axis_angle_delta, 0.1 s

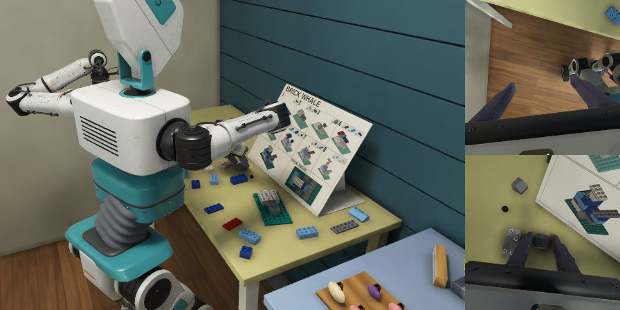R 558 17 803, 58 8 -81, 14 -99 0, 46. L 220 440 972, 0 0 -100, 0 -100 0, 128. Base. Camera -548 -873 1569, 68 58 -45, 65 -76 1

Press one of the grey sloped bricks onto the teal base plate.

right position: 0.0 0.0 1.3; rotation: 0.58 0.58 -0.57 0.1
left position: 0.0 0.0 0.0
base: 0.0 0.0 0.0
